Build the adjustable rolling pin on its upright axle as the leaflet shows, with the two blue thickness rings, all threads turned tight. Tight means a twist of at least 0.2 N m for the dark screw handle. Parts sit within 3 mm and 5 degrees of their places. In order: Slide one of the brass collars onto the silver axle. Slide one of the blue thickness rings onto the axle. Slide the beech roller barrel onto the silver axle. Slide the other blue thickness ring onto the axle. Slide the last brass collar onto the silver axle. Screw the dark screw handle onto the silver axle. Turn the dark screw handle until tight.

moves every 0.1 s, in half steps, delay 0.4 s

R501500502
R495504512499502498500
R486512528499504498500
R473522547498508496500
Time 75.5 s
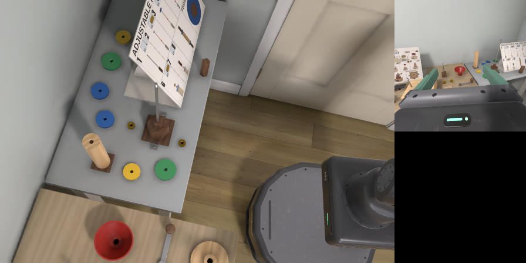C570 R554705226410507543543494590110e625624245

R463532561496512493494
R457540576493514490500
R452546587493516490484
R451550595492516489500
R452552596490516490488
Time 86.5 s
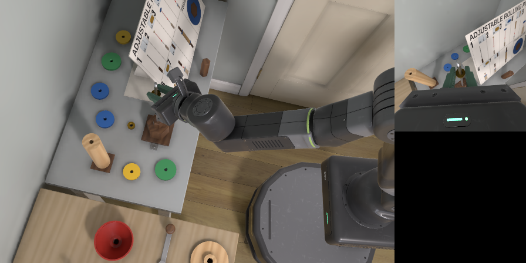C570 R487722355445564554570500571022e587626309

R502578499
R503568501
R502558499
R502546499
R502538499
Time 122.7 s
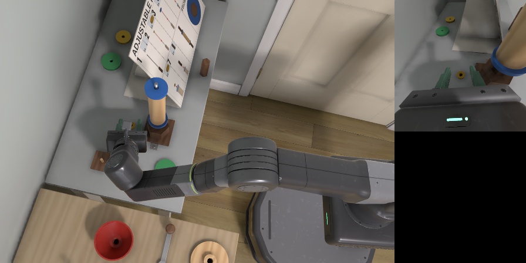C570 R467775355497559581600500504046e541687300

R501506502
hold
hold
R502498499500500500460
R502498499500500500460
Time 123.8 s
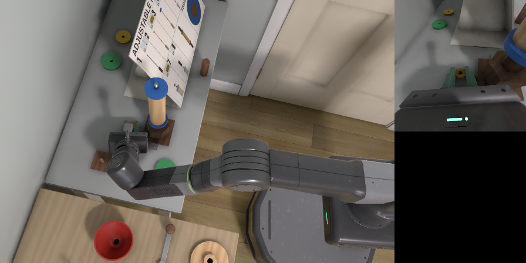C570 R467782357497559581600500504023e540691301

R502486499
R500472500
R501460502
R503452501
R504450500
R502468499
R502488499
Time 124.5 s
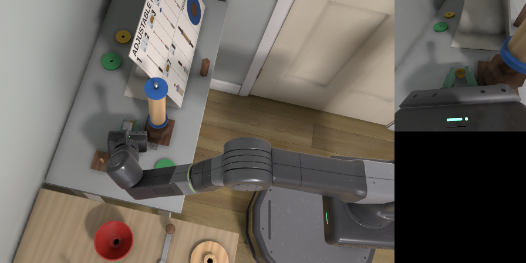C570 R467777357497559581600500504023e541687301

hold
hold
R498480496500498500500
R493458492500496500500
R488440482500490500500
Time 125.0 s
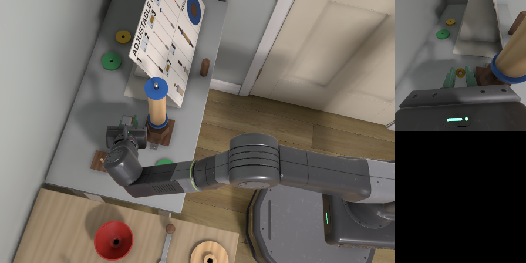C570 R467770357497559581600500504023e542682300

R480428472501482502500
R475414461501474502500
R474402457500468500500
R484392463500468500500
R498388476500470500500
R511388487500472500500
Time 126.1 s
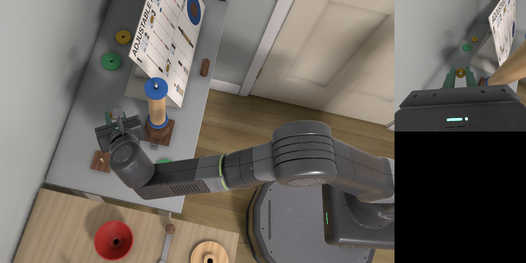C570 R462726345466559573591500542023e563646297

R566430526500484500500
R568452529500490500500
R564476529500494500500
R555496525500496500500
R536512517
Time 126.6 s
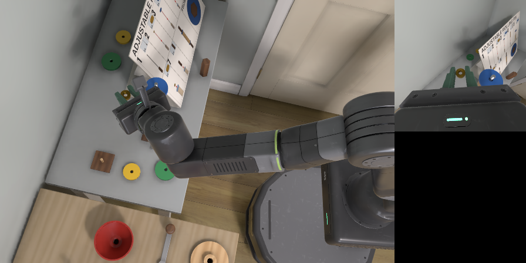C570 R474699348450558564579500561023e587625301

R517520507
R508514502
R504504500
hold
hold
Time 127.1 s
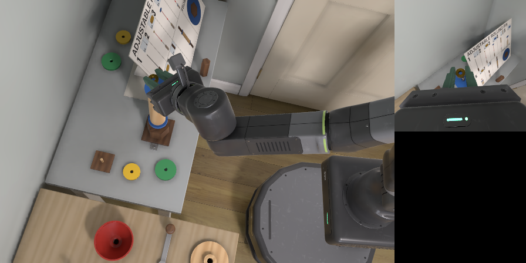C570 R487697354447558562576500565023e597620304

R502506499
R502512499
R500512500
R503510501
R504512500
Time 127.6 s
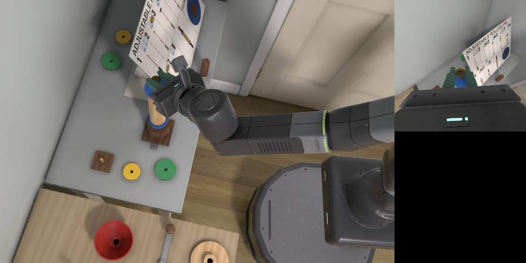C570 R488699354447559562576500565023e596620304

R502514499500498500500
R502514499
R502514499
R502512499
R502510499
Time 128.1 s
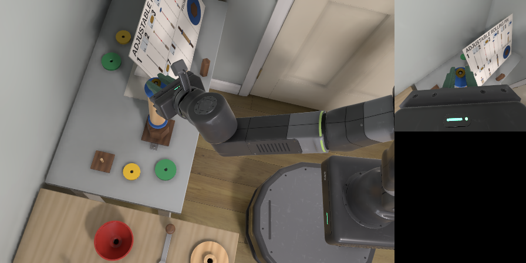C570 R488703354447559561576500566023e595621304

hold
hold
R503498501
hold
R502498499500500500523
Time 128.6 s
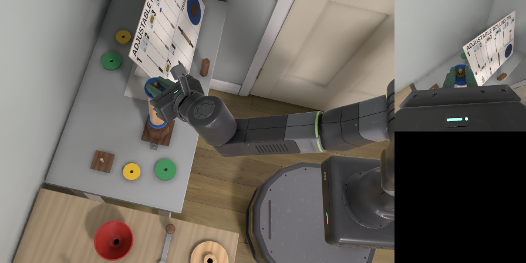C570 R488706354447559561575500566023e593622305

hold
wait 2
R505496497
R514488488
R527476474
R544464463497504499500
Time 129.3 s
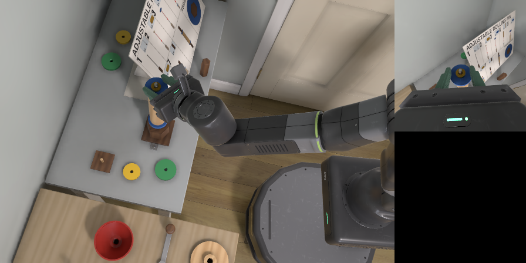C570 R488706354447559561575500566046e593622305

R556458465496508497500
R566474505489518492500
R572498550478530485500
R566526571470536482500
R557546576467538481500
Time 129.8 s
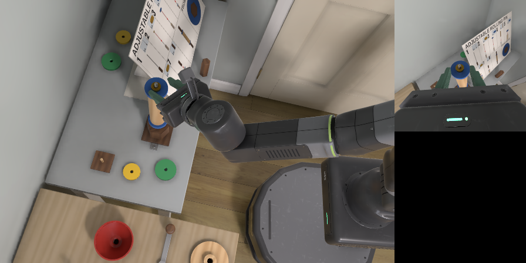C570 R495700348448560562577500564046e603617301

R546562582468538483500
R535572586470538487503
R528580585472536490500
R524582582473532492500
R523582581472528495500
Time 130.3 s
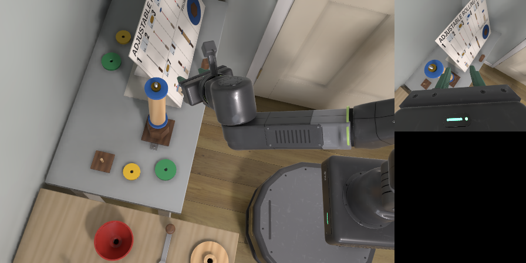C570 R512705363475579556592501539046e602617306

R524584578471526497500
R525584575470524498500
R524582574470520498500
R522578566469516501500
R520574558469514501500
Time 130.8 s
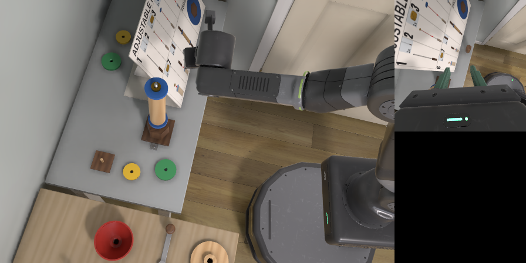C570 R518728386497593536600500509049e586629323

R517564543476510502500
R512556530483506502500
R508542514490502503500
R503530505496500500500
R503514501
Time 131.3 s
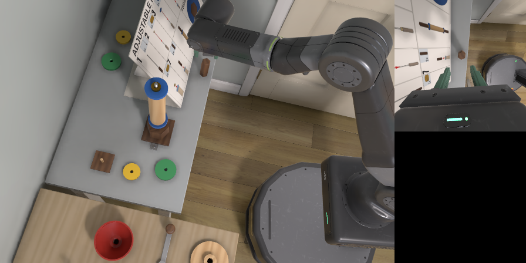C570 R524750404501600507600499492049e578645345

hold
R502498499
hold
hold
hold
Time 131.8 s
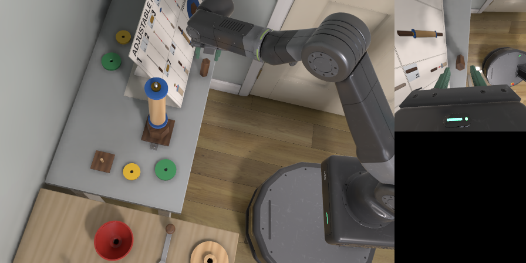C570 R525760408501600500600499491049e576650349

R502518499500510500500
R501536497501520502500
R501542497501518502500
R501536497500512500500
R501530497500508500500
R501520497
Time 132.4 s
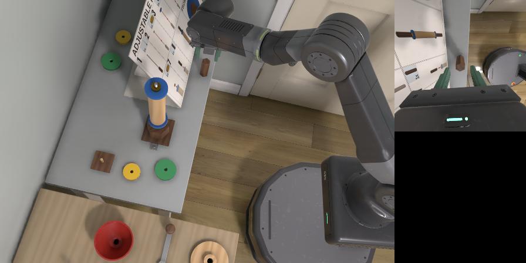C570 R525764408500600500599500483049e575652350

R502512499
R502508499
hold
hold
R502496499500500500460
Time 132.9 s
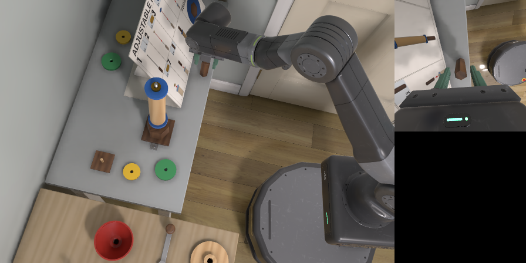C570 R525771407500600500597500477049e573656352

R502498499500500500460
R502498499500500500460
R501498497500500500460
R501498497500500500474
hold
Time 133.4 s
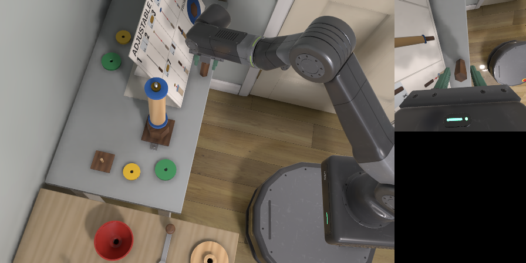C570 R525772408500600500597500477042e573656352

R502496499
R502492499
R502484499
R502472499
R501460497
R503452496
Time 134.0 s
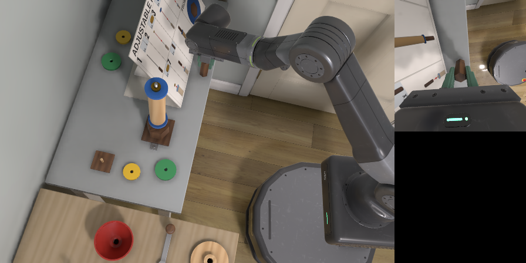C570 R525772408500600500597500477025e573656352

R501450497
R502468499
R502488499
hold
hold
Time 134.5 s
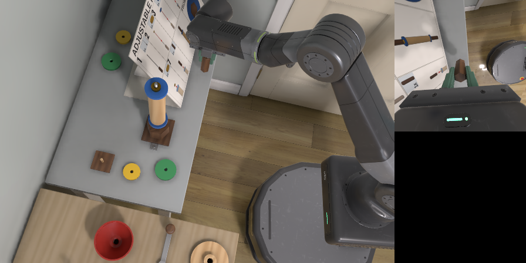C570 R525761407500600500597500477025e576651349

R498478496
R494456494500496500500
R487438484500486500500
R478426476500478500500
R465414464500470500500
R457408458500462500500
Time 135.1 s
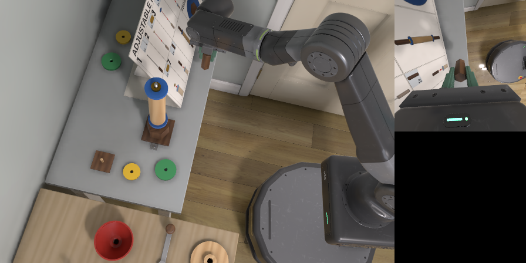C570 R524757407500600500597500477025e577648348

R455406451500460500500
R458406448500462500500
R461406444500464500500
R462406443498464501500
R466408441498464501500
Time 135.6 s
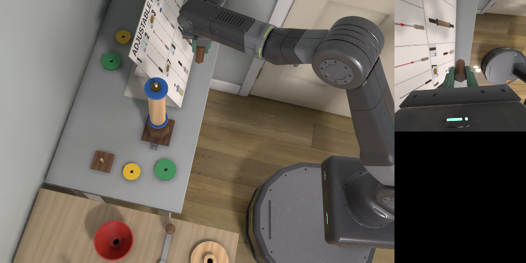C570 R515735399500600500600500505025e578641339

R468408437501464502500
R468410433501462502500
R467414431500460500500
R469422435500460500500
R473434437500462500500
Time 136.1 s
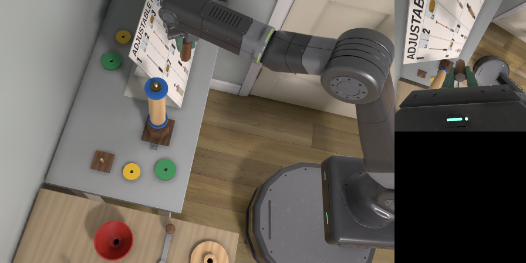C570 R504710384500600500592500539025e579636329

R476452443498468501500
R477470449498474501500
R482490462500484500500
R489502472500492500500
R496504484
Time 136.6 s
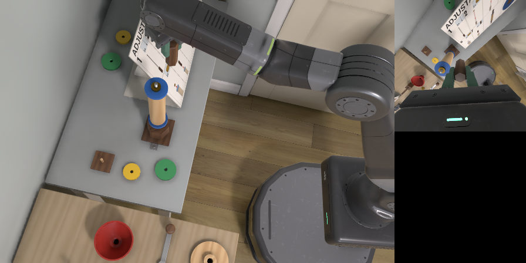C570 R496689366499600501572500570025e577635320

R499500494500498500500
hold
hold
hold
hold
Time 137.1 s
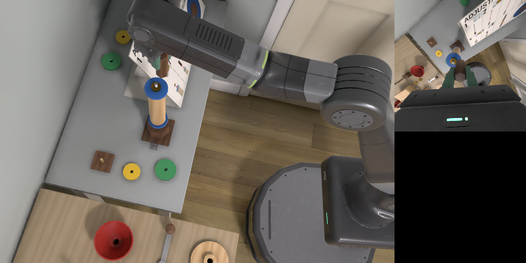C570 R492687358499600500563500577025e575636318

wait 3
R503498496
R498500492
R496500488
R496500488
R497500490
R497500490
R497500490
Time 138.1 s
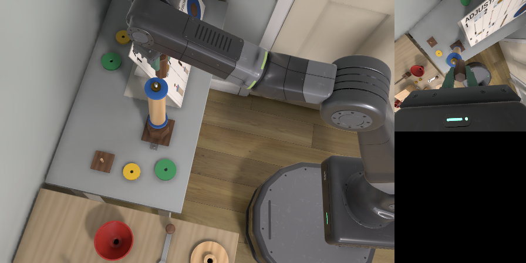C570 R491688357499600500563500578025e575636317

R496502488
R496502488
R497502490
R499504494
R500504496
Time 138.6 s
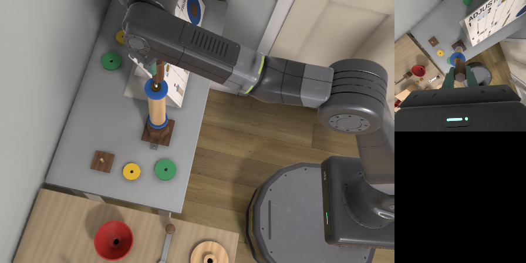C570 R489688355499600500563500578025e574637316

R501504497
R502504499
R504506498
R504508498
R502508499
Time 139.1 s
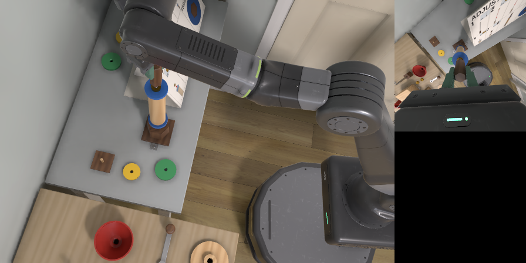C570 R488689353499600500563500578025e573637316

R502506499
R502506499
R502504499
R502504499
R502504499
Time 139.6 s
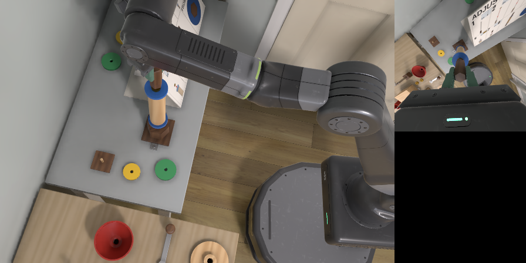C570 R488692353499600500563500578025e574637316

R502504499
R502506499
R502498499
hold
hold
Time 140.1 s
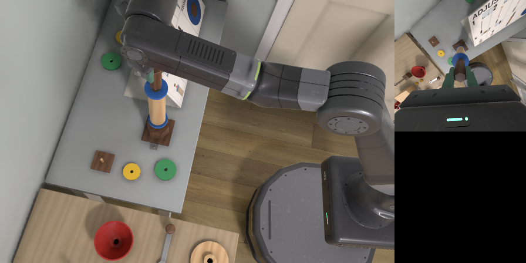C570 R488693353499600500563500578025e573637316

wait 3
R502498499500544500500
R504498500500590500500
R504498500501604502500
R504498500500604500500
R502498499500604500500
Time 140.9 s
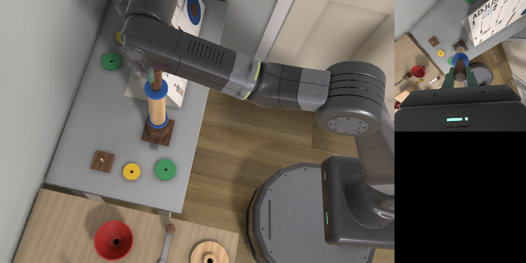C570 R488693353499600500573500568025e573637316

R502498499500604500500
R504498498501604502500
R504498498501604502500
R504498498501604502500
R502498499501604502500
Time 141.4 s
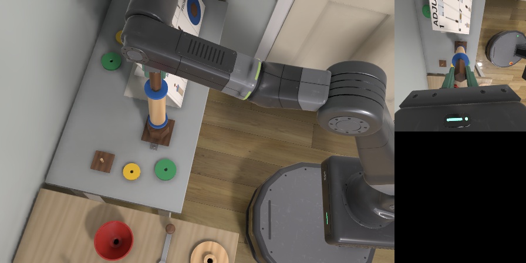C570 R489693353500600500597500476025e574637316

R502498499501604502500
R502498499501604502500
R502498499501606502500
R502498499501606502500
R502498499501604502500
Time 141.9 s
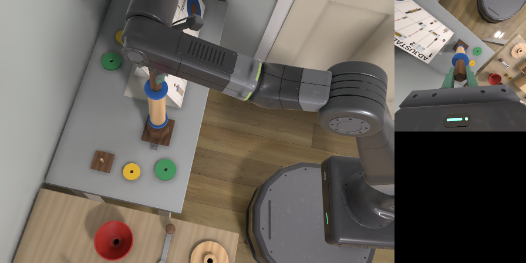C570 R489693353500600501532500405025e574637315

R502500499501604502500
R501500497501604502500
R501500497501604502500
R500500500501604502500
R500500500501606502500
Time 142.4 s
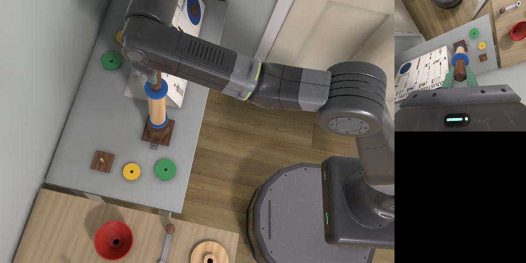C570 R489693353501600500437500422025e574637316

R500500500501606502500
R500500500501604502500
R500500500501604502500
R500500500500604500500
R500500500500604500500
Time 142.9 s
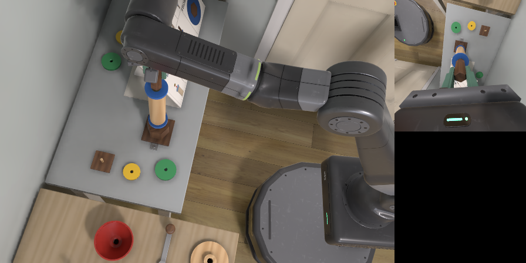C570 R489693353500600499401500511025e574637316

R500500500501604502500
R502500499501604502500
R502500499500598500500
R500500500500560500500
R502500499500520500500
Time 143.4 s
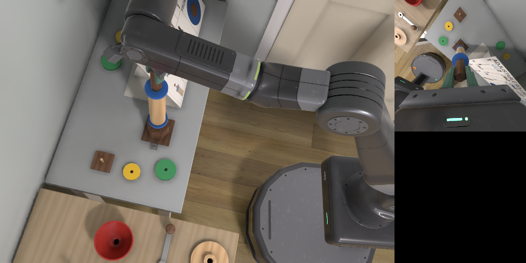C570 R488693353500600499455500590025e574637316

hold
hold
R502500499500500500514
hold
hold
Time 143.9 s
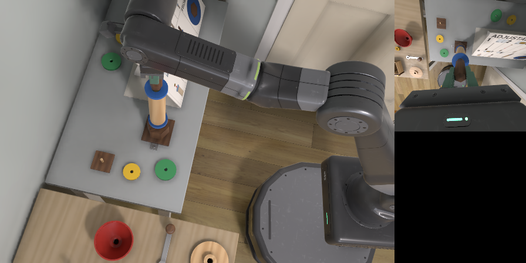C570 R488693353499600500501500600025e574637316

hold
R502496499501492502500
R504496498501456502500
R504498498500416500500
R504498498502398499500
R504498498502396499500
